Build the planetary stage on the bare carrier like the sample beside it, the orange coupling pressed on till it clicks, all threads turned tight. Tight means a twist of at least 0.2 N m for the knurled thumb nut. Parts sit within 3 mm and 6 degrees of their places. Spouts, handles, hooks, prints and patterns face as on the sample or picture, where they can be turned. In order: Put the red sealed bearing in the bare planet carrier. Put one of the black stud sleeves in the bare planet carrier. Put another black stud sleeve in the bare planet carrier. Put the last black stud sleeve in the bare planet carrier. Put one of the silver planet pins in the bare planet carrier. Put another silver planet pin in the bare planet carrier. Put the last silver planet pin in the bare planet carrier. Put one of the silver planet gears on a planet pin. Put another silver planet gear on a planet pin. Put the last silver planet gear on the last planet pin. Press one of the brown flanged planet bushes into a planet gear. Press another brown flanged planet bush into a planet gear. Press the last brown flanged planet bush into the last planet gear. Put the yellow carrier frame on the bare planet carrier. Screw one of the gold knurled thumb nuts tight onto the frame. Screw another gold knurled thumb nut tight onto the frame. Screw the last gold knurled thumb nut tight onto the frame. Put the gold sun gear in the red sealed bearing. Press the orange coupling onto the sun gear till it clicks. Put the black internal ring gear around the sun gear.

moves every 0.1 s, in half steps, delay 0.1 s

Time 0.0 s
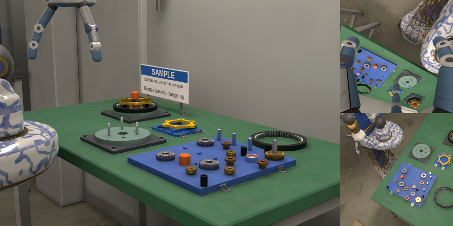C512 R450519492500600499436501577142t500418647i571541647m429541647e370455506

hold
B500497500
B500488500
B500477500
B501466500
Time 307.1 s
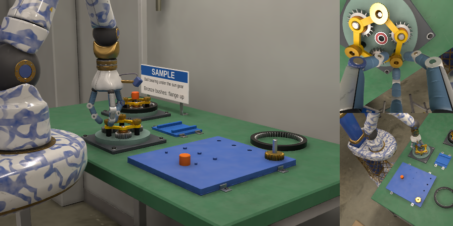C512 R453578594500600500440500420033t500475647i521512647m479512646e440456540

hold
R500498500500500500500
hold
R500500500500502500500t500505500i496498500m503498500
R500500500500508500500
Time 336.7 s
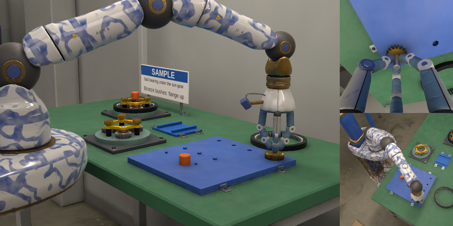C512 R566584546501600500520500598008t500488647i511507647m491506647e488498531

Rt500512494m515491491
R500490500
R500476500
R498458502m514492491
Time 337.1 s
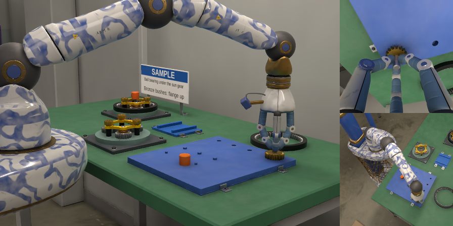C512 R566583546501600500520500598006t500489646i510506647m491505646e488498531

R494446503502498500500
R472440515t500512494i484490490m515492491
R442440531500498500500t500514493i482489488m517491489
R416448546t500515491i480488486m518490487
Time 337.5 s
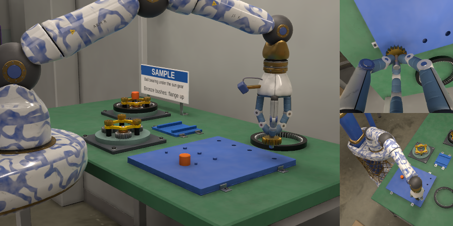C512 R562572548501600501519499598006t500489646i510506647m491505646e485491531

R405458551t500516491i479487485m519489486e428418527
R403466550500498502500e426428525
R403470552m519489487
R401474552500498502500
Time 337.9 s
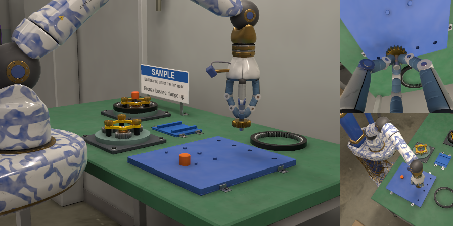C512 R543564559501600501518499598006t500489646i510506647m492505646e471474536

R401478552500498502500
R401480552
R401482552500498502500
R400484554
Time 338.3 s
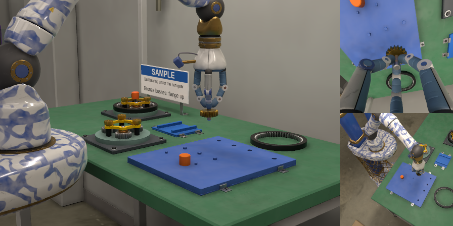C512 R522560569501600501517499599006t500489646i510506647m492505646e456463538

R400486554500498502500
R400488554500496502500
R401492552
R401494552
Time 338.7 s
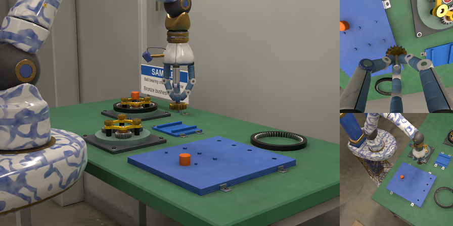C512 R502558581501600501515499599006t500489646i510506647m492505646e444456538

R401498552500498502500
R400502554
R403508552
R405518551500498500500
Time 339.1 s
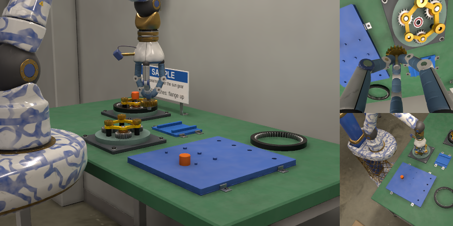C512 R481558592501600501514499599006t500489646i510506647m492505646e435453538

R407534549
R425546539500498502500
R457554523500498502500
R485554508
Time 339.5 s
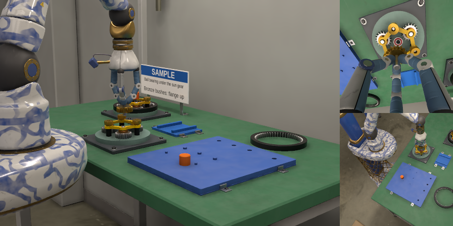C512 R464566601501600501513499599006t500489646i510506647m492505646e431454543

R496546501500498500500
R500528500
R500512500
Ri479486485m518489487
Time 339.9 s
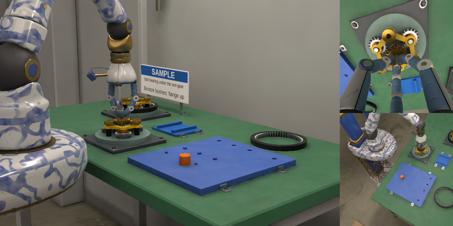C512 R463574602501600500511500599006t500489646i510506647m492505646e433457548

hold
hold
R502498498502500500500
R502502496502502500500
R502506496502504500500
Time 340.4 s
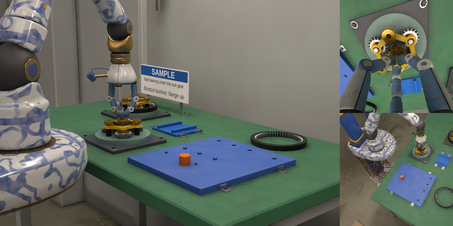C512 R463575602501600501511499599006t500489646i510506647m492505646e433457548

R500508498
R500508500
R500508500
R500510500
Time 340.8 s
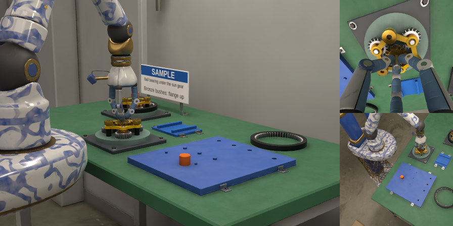C512 R463576601501600502513498599006t500489646i510506647m492505646e433458549

R500510500
R500510500
R500510498
R500510498
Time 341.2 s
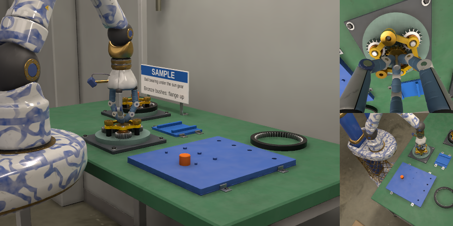C512 R463579601501600502513498599006t500489646i510506647m492505646e434459550

R500512498
R500514500
R500514500
R500514500
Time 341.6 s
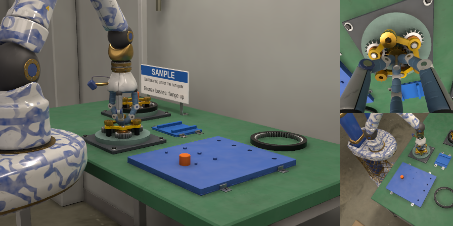C512 R463581601501600502513498599006t500489646i510506647m492505646e435459551

R500516500
R500514498
R500498500
Ri479488486m519489487
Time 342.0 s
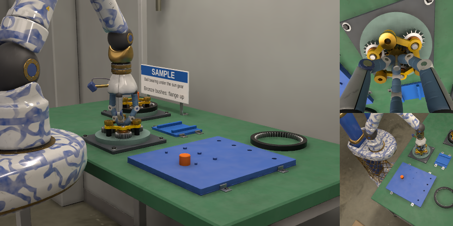C512 R463582601501600502513498599005t500489646i510506646m492505646e435460552

hold
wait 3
R500500498t500512494i484491490m515491491
R500498498t500504498i494497497m505497497
R500494500t500499500i501500500m499500500
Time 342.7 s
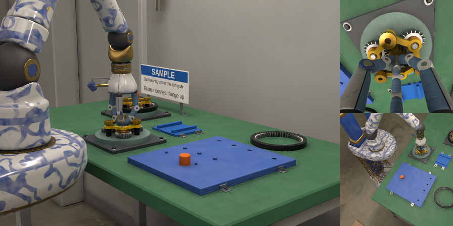C512 R463581601501600502513498599007t500489646i511506647m491505646e435459551

R500486500t500499500i501500500m499500500
R500466500t500498499i501500499m499500499
R503446494t500498499i501501499m499501499
R520446470500496500500t500494500i504503500m495503500
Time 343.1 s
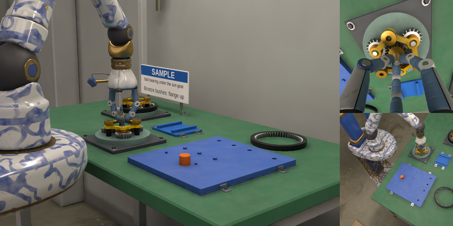C512 R463577601501600502513498599011t500486646i513507647m490506646e434458550

R539458442498494500500t500489501i509505500m489506501
R554476422498492502500t500488501i511506500m488507501
R559490415500492502500m491505500
R559498413500492500500m495503500
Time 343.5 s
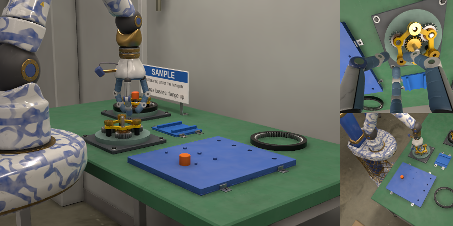C512 R471569589500600501509499600033t500475647i521512647m479512647e434454540

R560502411498494500500
R559504413498492500500
R559508413498492500500
R559510413498492498500
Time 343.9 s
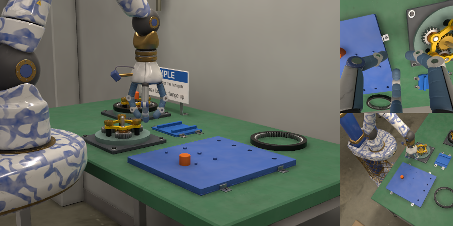C512 R484570570500600501503499600039t500472647i524514647m476514647e437452533

R557512412498494498500
R559514413498494500500
R559518413498492500500
R559522415498492500500
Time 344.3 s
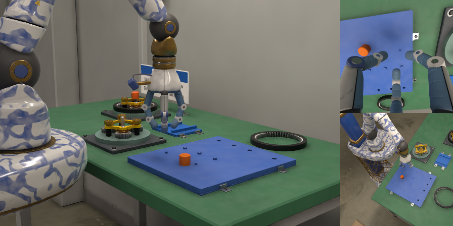C512 R498573550500600501497499600039t500472647i524514647m476514647e445453527

R555528418498492498500
R544532435498492498500
R530534455498494500500
R513522479500496500500
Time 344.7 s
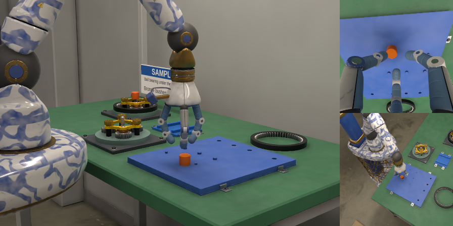C512 R506579537500600500492500600039t500472647i524514647m476514647e451456524

R505508495
hold
hold
hold
R498516500
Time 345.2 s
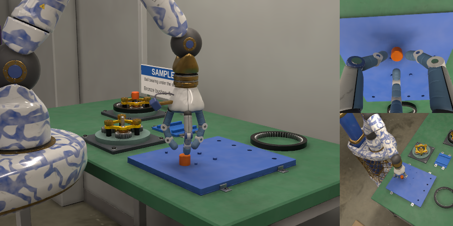C512 R508581535500600500491500600039t500472647i524514647m476514647e455457524

R498534502498500498500
R500538502
R500528500
R498514498
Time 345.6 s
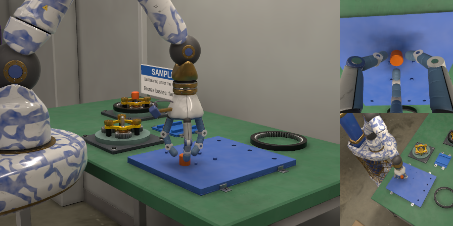C512 R507586536501600499491501600039t500472647i524514647m476514647e458459525

R498506500
hold
hold
Rt500504500i498499500m502498500
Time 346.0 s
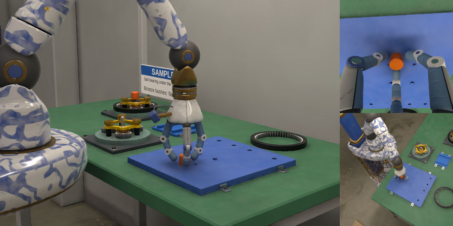C512 R507588535501600499491501600039t500472647i524514647m476514647e459460526

Rt500506500i496497500m504497500
Rt500506500m504497500
Rt500506500i496497500m505498500
Rt500506500i495498500m505498500
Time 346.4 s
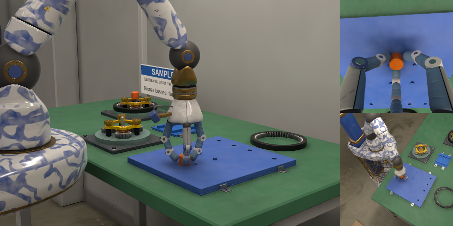C512 R507588535501600499491501600030t500479647i521512647m480511647e459460526

Rt500506500i495498500m505498500
Rt500502499i499500499m501499499
Rt500508496i490494495m510493495
Rt500515492i481489489m519488488
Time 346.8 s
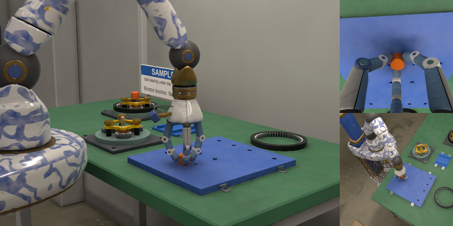C512 R507588535501600499491501600025t500482647i519511647m482511647e459460526

Rt500519489i476486485m525485484
R500496500m524486485
R500480502t500518491
R495464507t500517491
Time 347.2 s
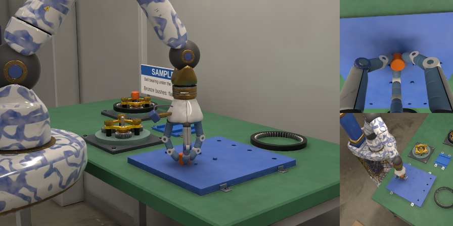C512 R507587536501600499491501600021t500484646i518510646m483510646e458459525

R485452522
R473448541
R460450561
R450458574
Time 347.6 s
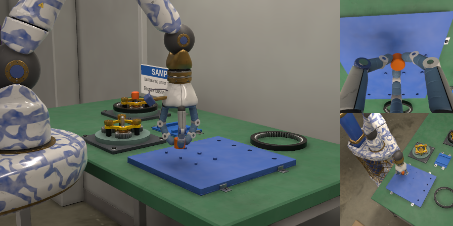C512 R503578541501600499491501600021t500484646i518510646m483510646e451456525

R445466582
R443474584
R443480584502500502500
R443482584
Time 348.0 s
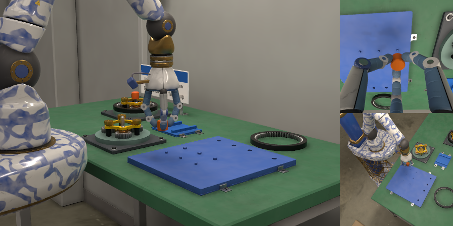C512 R490571561501600499491501600021t500484646i518510646m483510646e440452529

R443486584
R443488586
R443492586i476488486
R443494586e481506536
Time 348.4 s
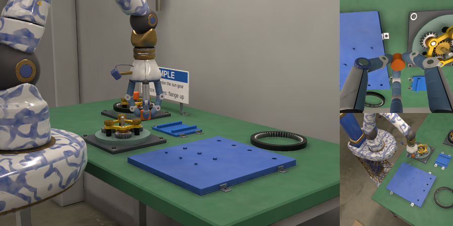C512 R480568576501600499491501600021t500484646i518510646m483510646e437452532

R441498583
R443502582
R453506571
R463508556
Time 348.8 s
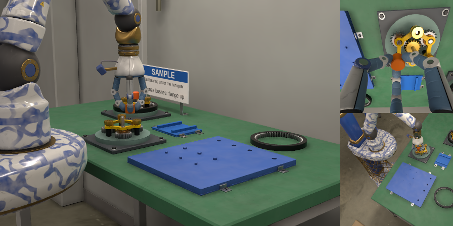C512 R467568595501600500491501600021t500484646i518510646m483510646e433454542

R473510539
R483512526
R490510513
hold
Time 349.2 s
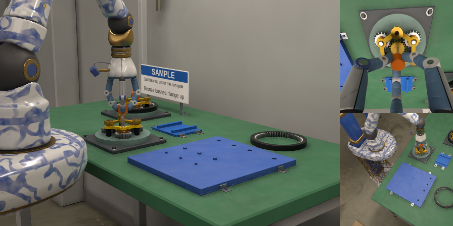C512 R463571601501600500491500600021t500484646i518510646m483510646e433456546

hold
hold
Rt500520489i472486482m528484481
R502502498t500526483i465482473m535480472
R503506494502500502500t500527483i464481472m536480471
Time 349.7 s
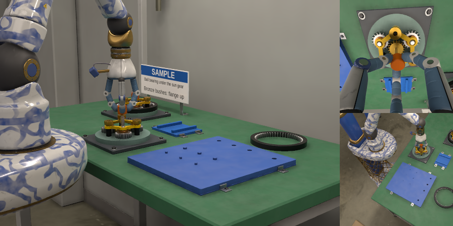C512 R463571601501600500491500600021t500484646i518510646m483510646e433456546

R501508494
R500510498500500500500i464481471
R500512500m536479470
R500512500
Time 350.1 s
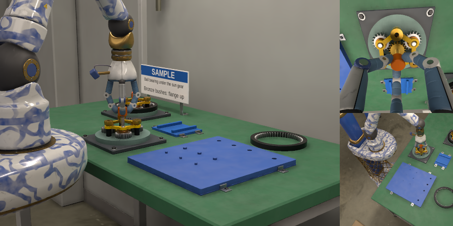C512 R463573601500600501491499600021t500485645i518510646m483510646e434456547

R500510500
R500512500
R500514500
R500516500
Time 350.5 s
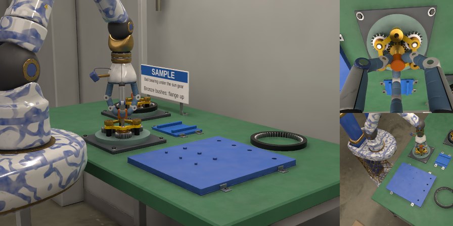C512 R463574601500600501491499600020t500485645i517510645m483510646e434457547

R500514500
R500516500i464482473m537480471
R500520500
R502522500
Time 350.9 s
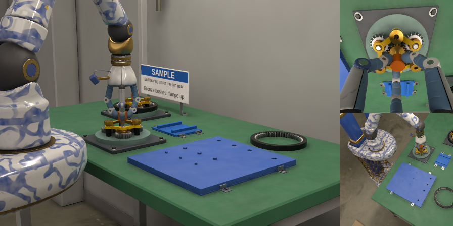C512 R463576600500600501491499600020t500485645i517510645m483510646e435457548

R502520500
R500524500t500527482i465480473m535479472
R500528500
R500532500
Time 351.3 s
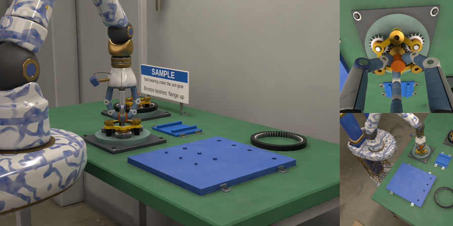C512 R463577600501600501491499600020t500485645i517510645m483510645e435458549

hold
hold
R502502502
hold
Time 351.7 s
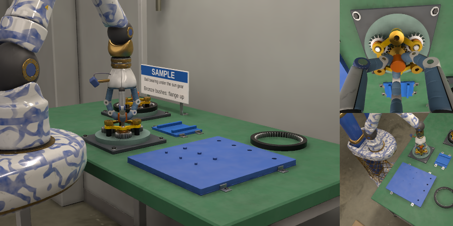C512 R463577600501600502491498600020t500485644i518509645m484510645e435458549

R502504502500500500500
hold
R500506500
hold
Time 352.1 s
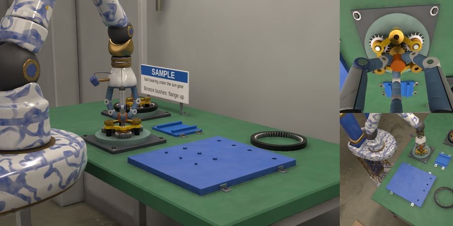C512 R463577601501600501491499600020t500485644i518509645m484510645e435458548

R500500498
R500492498
R500490500
hold
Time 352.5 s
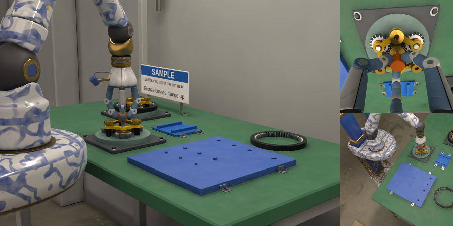C512 R463576600501600501491499600020t500485644i518509645m483510645e435458548

hold
hold
R500504498
R500508498
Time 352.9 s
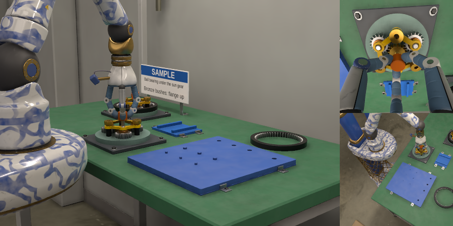C512 R463576601501600501491499600020t500485644i518509645m483510645e434457548

R500508500
hold
hold
R500500500498500502500t500524486i469483478m531482477
